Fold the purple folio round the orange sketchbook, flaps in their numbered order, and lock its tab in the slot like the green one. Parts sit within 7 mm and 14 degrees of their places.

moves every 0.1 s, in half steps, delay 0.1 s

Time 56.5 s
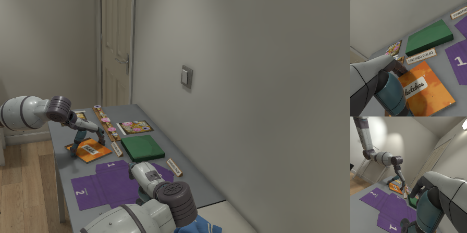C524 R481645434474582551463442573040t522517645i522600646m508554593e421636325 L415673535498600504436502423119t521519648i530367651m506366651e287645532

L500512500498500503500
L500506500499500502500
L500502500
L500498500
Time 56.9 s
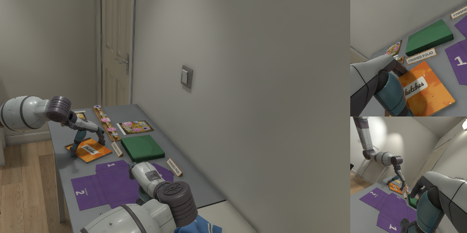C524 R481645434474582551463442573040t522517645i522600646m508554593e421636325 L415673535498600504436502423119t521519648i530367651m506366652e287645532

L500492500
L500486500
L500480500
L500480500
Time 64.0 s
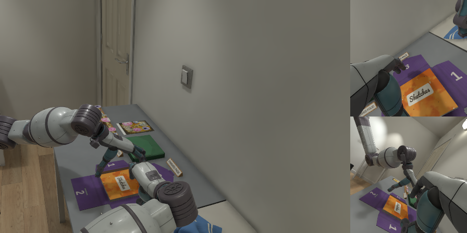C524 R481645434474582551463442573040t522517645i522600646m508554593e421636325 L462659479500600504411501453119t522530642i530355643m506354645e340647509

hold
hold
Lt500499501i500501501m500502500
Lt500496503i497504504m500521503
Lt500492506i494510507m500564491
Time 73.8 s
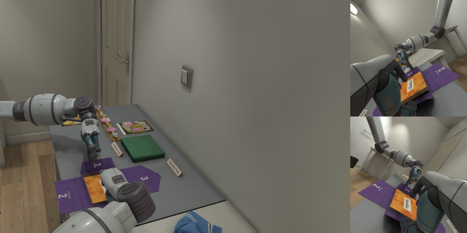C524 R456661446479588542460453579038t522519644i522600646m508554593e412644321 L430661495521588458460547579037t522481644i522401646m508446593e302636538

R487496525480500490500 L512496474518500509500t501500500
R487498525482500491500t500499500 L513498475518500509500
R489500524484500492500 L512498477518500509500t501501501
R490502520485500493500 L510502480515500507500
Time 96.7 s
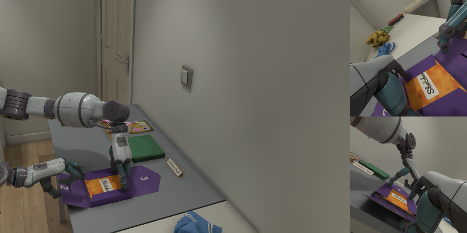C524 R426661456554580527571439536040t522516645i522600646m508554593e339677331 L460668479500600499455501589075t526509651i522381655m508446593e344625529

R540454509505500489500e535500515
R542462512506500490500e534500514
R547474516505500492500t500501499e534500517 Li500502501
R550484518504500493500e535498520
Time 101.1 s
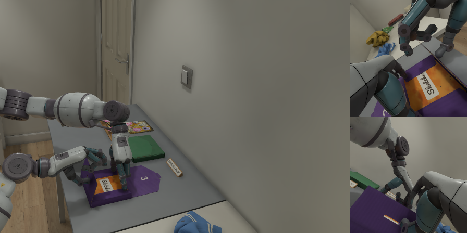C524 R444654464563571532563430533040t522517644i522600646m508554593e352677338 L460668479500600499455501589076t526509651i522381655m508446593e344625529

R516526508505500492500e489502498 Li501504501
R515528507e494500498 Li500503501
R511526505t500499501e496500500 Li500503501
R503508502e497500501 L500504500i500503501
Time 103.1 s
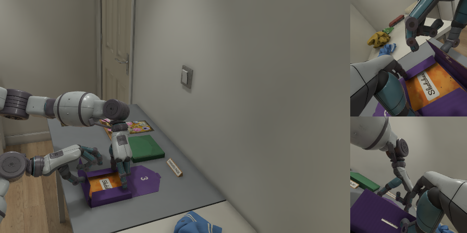C524 R439651461561573531565432534040t522517645i522600646m508554593e351677336 L460666479500600499455501589076t526509651i522380655m508446593e343624530

Li499502500
hold
Li500502501
Li501503501
Li501502501
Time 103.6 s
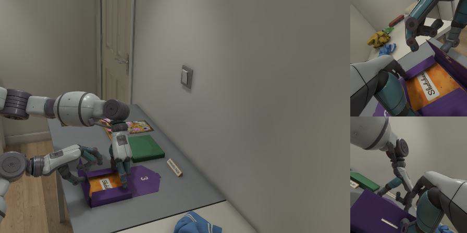C524 R439651461561573531565432534040t522517645i522600646m508554593e351677336 L460666479500600499455501589075t526509651i522381655m508446593e343624530

hold
hold
hold
Li500499500
hold
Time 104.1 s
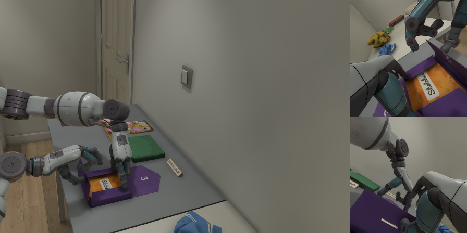C524 R439651461561573531565432534040t522517645i522600646m508554593e351677336 L460666479500600499455501589074t526509651i522382656m508446593e343624530

hold
Li500498499
hold
Li500497499
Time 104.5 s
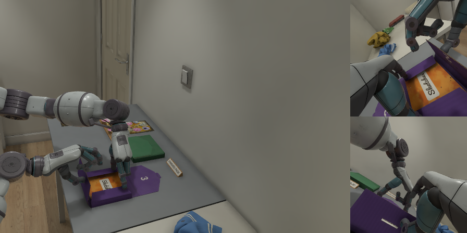C524 R439651461561573531565432534040t522517645i522600646m508554593e351677336 L460666479500600499455501589075t526509651i522381655m508446593e343624530

hold
hold
hold
Li500501500
hold
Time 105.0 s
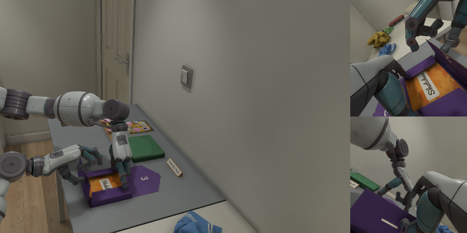C524 R439651461561573531565432534040t522517645i522600646m508554593e351677336 L460666479500600499455501589076t526509651i522379655m508446593e343624530

hold
Lt499500500i500501500
hold
Li500502501
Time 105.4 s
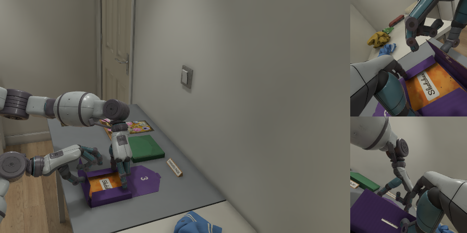C524 R439651461561573531565432534040t522517645i522600646m508554593e351677336 L460666479500600499455501589076t525509651i522380655m508446593e343624530

Li500503501
hold
hold
hold
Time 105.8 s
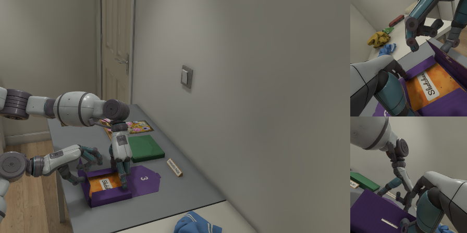C524 R439651461561573531565432534040t522517645i522600646m508554593e351677336 L460666479500600499455501589075t525509651i522382656m508446593e343624530

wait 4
Li499500500
hold
hold
hold
Li500499500
Li501499500
hold
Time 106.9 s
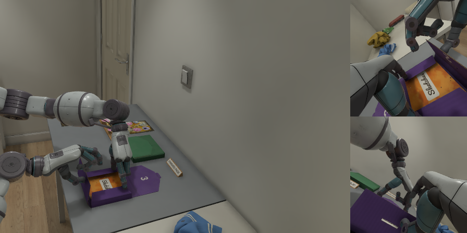C524 R439651461561573531565432534040t522517645i522600646m508554593e351677336 L460666479500600499455501589075t525509651i522382656m508446593e343624530

Lt501500500
Li500499499
Li500498499
hold
Li500499500
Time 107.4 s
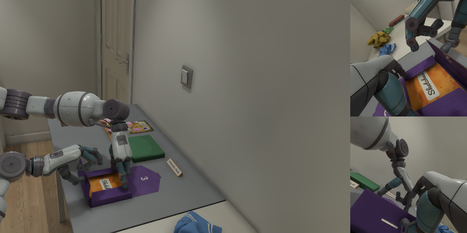C524 R439651461561573531565432534040t522517645i522600646m508554593e351677336 L460666479500600499455501589076t526509651i522380655m508446593e343624530

Li500501501
hold
hold
hold
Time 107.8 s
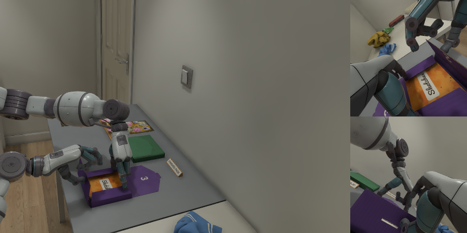C524 R439651461561573531565432534040t522517645i522600646m508554593e351677336 L460666479500600499455501589075t526509651i522381656m508446593e343624530

hold
Li501499499
hold
Li501498499
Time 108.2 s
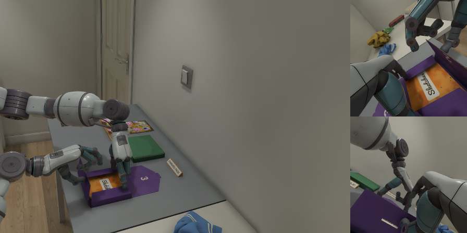C524 R439651461561573531565432534040t522517645i522600646m508554593e351677336 L460666479500600499455501589076t526509651i523381655m508446593e343624530

Li500499500
Li500501501
hold
Lt499500500
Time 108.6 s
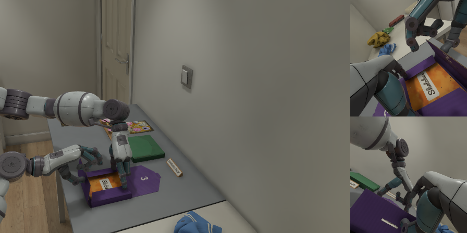C524 R439651461561573531565432534040t522517645i522600646m508554593e351677336 L460666479500600499455501589076t526509651i523380655m508446593e343624530

Li499501500
hold
hold
Li500499500
hold
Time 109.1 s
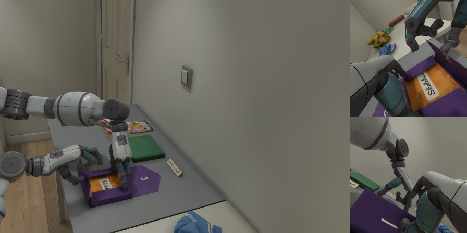C524 R439651461561573531565432534040t522517645i522600646m508554593e351677336 L460666479500600499455501589076t525509651i522381655m508446593e343624530

hold
hold
Li500499499
hold
Li500498499
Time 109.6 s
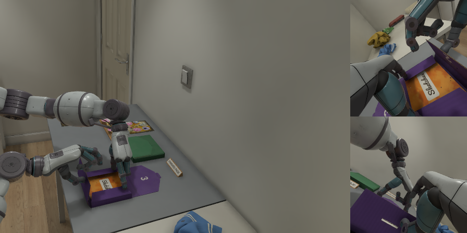C524 R439651461561573531565432534040t522517645i522600646m508554593e351677336 L460666479500600499455501589076t525509651i522380655m508446593e343624530

hold
R496502495t501503495i501496495 Li500500501
R482504484502498501500t502506489i502493489 L502500501i500501500
R465508469503496502500t502509489i502491490 L500498500i500502500
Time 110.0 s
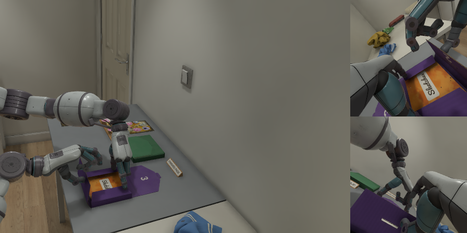C524 R437651459560573531565432534034t523521640i524595640m508554593e349677334 L460666479500600499455502589077t525509651i522379655m508446593e343624530

R448512451502494504500t501510494i501491495e461490430
R439516440504494505500t500510498i501490499e455484414 L499498502
R437520439504494505500i501490500e451480409 L499498502i500502501
R449526446504492509500i501495500
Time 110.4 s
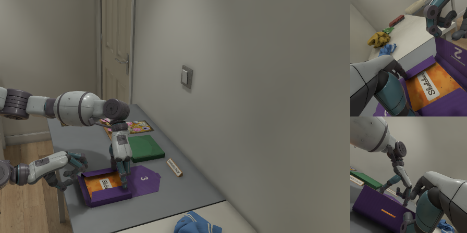C524 R425654448557574536566433535016t524532634i526583635m508554593e340674318 L460666479500600499455501589076t525510651i522380655m508446593e343624530

R470536457501490517500t501504500i501496500 Li500503501
R492542469498490522500t500498499i500498499
R501538479497490519500t501503498i501492497m500500498
R503526488498494515500t500499500i500499500m501500500
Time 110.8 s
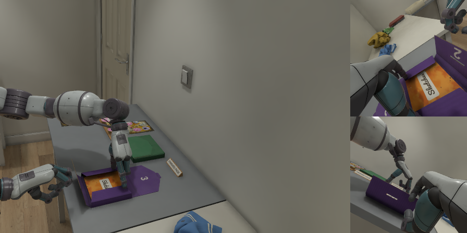C524 R421662441546580539571441539013t524533633i526579635m508554593e341669305 L460666479500600499455501589075t525510651i522382656m508446593e343624530

Rt500503501m500500501 L500500500i500499500
Rt500501500i500501501m500500501
Rt501508497i501493497m500500497
Rt500502500i500501500m500501500 Li500499499
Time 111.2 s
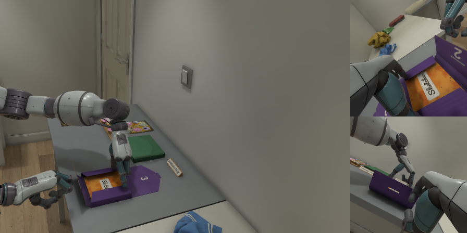C524 R421664440541582539573444541007t524538632i527576634m509554592e343669304 L460666479500600499455501589076t525510651i522381656m508446593e343624530

Rm500500501 Li500499499
Ri499505502 Li500498499
hold
Li501500500
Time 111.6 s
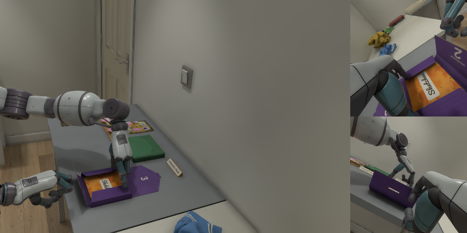C524 R421664440541582539573444541008t524538633i526579635m509554593e343669304 L460666479500600499455501589076t525510651i522380655m508446593e343624530

hold
Li500502501
Li500503501
hold
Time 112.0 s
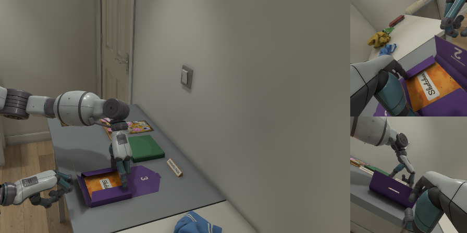C524 R421664440541582539573444540008t524538633i526579635m509554593e343669304 L460666479500600499455501589076t525510651i522381655m508446593e343624530

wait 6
Lt501499500
hold
hold
hold
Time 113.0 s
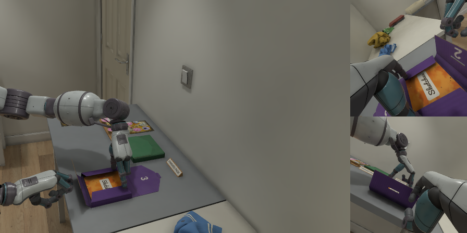C524 R421664440541582539573444540008t524538633i526579635m509554593e343669304 L460666479500600499455501589075t525509651i522382655m508446593e343624530

hold
hold
hold
hold
hold
Li499500500
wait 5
Li501500500
hold
Li501499500
hold
hold
hold
hold
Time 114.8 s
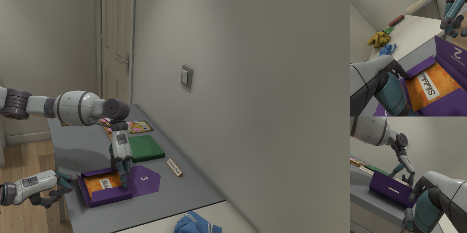C524 R421664440541582539573444540008t524538633i526579635m509554593e343669304 L460666479500600499455501589076t525509651i522380655m508446593e343624530

hold
hold
Li499500500
hold
hold
Li500499500
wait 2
Li500499499
hold
Li500498499
Li500499500
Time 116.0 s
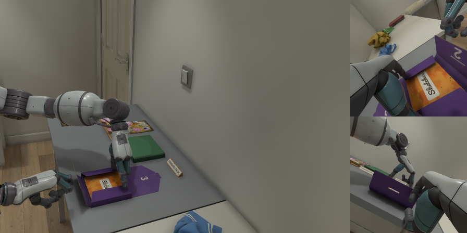C524 R421664440541582539573444540008t524538633i526579635m509554593e343669304 L460666479500600499455501589076t525509651i522379654m508446593e343624530

Lt499500500
Li500502501
hold
R504500500502498501500 L500498500498500499500
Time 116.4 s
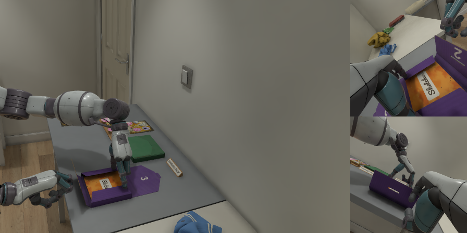C524 R421664440541582539573444540008t524538633i526579635m509554593e343669304 L460666479500600499455501589076t525509651i522380655m508446593e343624530

R509502501501498503500 L500494500i501501500
R518502505501498506500 L500492500497500498500
R525502509500496507500 L500490500497500498500t499501501i500496499
R531504510502496508500 Lt497504501i499491498
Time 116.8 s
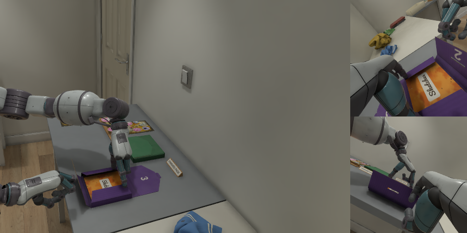C524 R425664442537584541574447542008t524538633i526579635m509554593e348668304 L460664479502600496455504589078t524510652i522378655m508446593e343624530

R537504509504496509500e553490498 Li499492498
R539504510502496511500 L501504498t498502500i500495499
R539504510502496511500 L501506498t498501500
R534504510504496509500 L500510500e502496501
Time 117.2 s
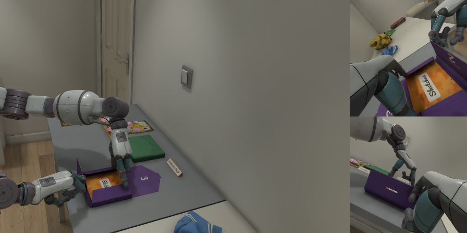C524 R431665444530585543576451543008t524538633i526579635m509554593e359666304 L460664479502600496455504589085t522514652i522371653m508446593e343624530

R531504508502496508500 L499510502502500501500
R523502505501496506500 L500508500
R514502504 L501510498502500501500t500499500
R508500503501498503500 L500508500i499500500
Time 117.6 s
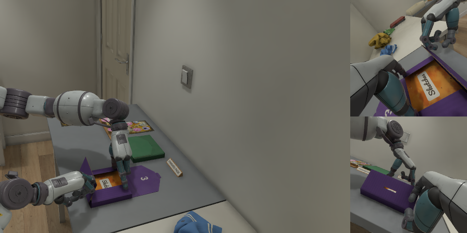C524 R436666445526586545577454544008t524538633i526579635m509554593e365664304 L460666479501600497455503589086t521514652i522370653m508446593e343624530

hold
R500500500
hold
R502502501
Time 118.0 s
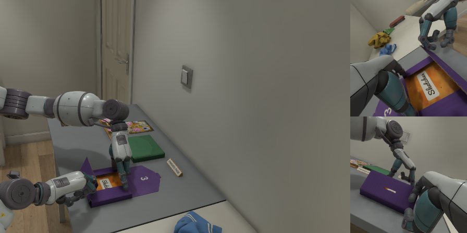C524 R436666445524586545577455544008t524538633i526579635m509554593e366664304 L460666479501600498455503589085t521513652i521370653m508446593e343624530

R516506508504498512500 Lt501501500
R533510516508496524500
R535512515508496524500
R524516511505496518500 Li501501500
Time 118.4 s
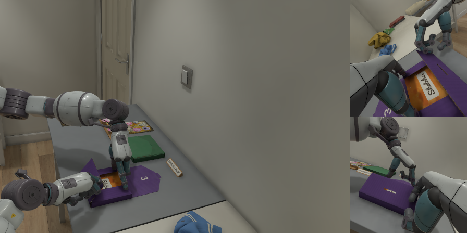C524 R441668448513586549581462544008t524538633i526579635m509554593e372662305 L460666479501600498455503589085t521514652i521370653m508446593e343624530

R513518506501498510500
R505518503498498506500 L500500500
R503518502498498503500 Li500499500
R503516502498498503500 Lt501500500
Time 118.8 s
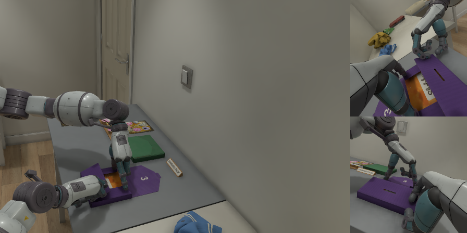C524 R442671449507587550583467546009t524538633i526579635m509554593e375661305 L460666479501600498455502589086t521514652i522370653m508446593e343624530

R507514504495498504500
R508514505494498506500
R507508504497498505500
R504506500498498503500 Lt499500500
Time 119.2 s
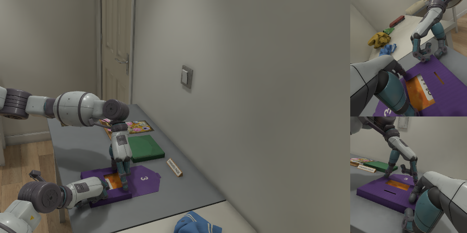C524 R443673449504588547583470548008t524538633i527577634m509554593e378660306 L460666479501600498455503589085t522514652i522370653m508446593e343624530

Ri499503503
hold
Lt500496501i500501500
R502506501i499504503 L503496502t500493501i499504501
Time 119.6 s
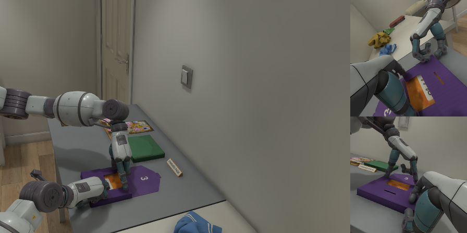C524 R443673449503588547583471548008t524538633i527577634m509554593e379660306 L460666479501600498455503589084t521513652i522371653m508446593e343624530

L508492505502500497500t500490501i499507501
L523486512505500492500t500489501i500509501
Ri499505504 L538486519508500488500t500490501i500510501
L554488527509500482500i500510500
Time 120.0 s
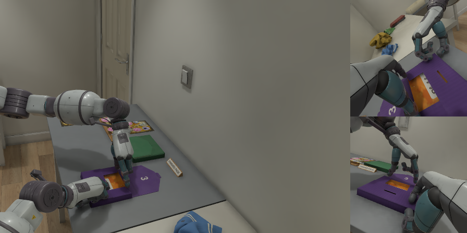C524 R443672449503588547583471548008t524538633i526577635m509554593e379660306 L466663482508600502455502589063t521498656i521383655m508446593e345623530

Ri499506504 L564496534512500477500i500511500
L571500538514500474500t500499498i500511500
L573500537514500474500t500496499i500510495
L571502538514498474500t500492500i501510489
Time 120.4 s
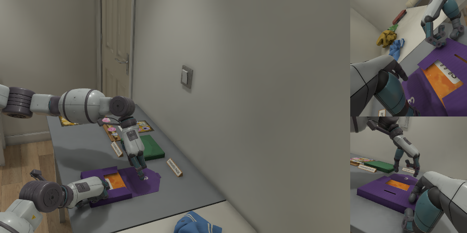C524 R443672449504588547583471548008t524538633i527578635m509554593e379660306 L481663490525596511455502590052t522494653i521399651m508446593e349621528

Ri498506503 L566504535513498475500t500492498i502509484
L554508527510500480500t501490492i503509486e514496492
L541510521506500487500t502489485i502503492
L528516515504500493500t502490482i501503497
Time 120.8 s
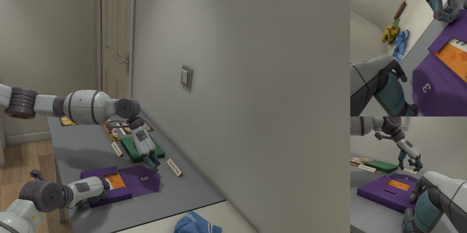C524 R443672449504588547583471548009t524538633i526579635m509554593e379660306 L492664495536592516455502589033t524480642i525408635m508446593e353620525

L520520510t501496490
L516520508t500496494
L515520507t500500501i500502499
Ri499504503 L516520508t500496501i500505499m500500497
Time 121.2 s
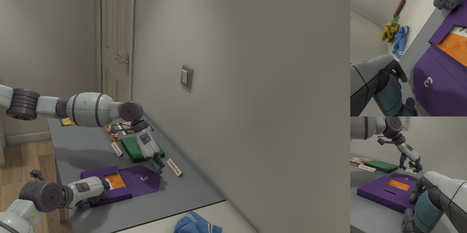C524 R443672449504588547583471548009t524538633i526580635m509554593e379660306 L495668497537591517456502590028t524476635i525410635m508446593e355621523

L516520508t500499499i500500501m500499500
L515518507i500501500m500499500
L512516508t500500498i499497500m500500501
L508512505i500498500
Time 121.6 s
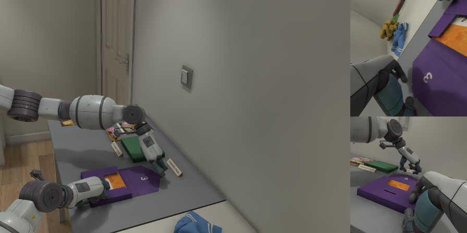C524 R443672449504588547583471548009t524538633i526579635m509554593e379660306 L498672499537591517456502590026t524474634i525411635m508445592e358621520

Ri499503503 L507508504
L504504500
hold
hold
